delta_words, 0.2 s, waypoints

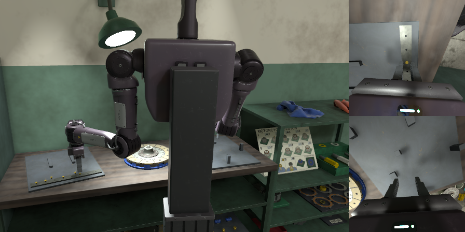R 234 562 1493, 0 100 0, 100 0 -5, 45. L -437 637 1210, 1 100 0, 38 0 -93, 19. Base. Camera 689, 1 29 96, 100 -3 0

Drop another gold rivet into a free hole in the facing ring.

R right 0 L down 5 B500500500
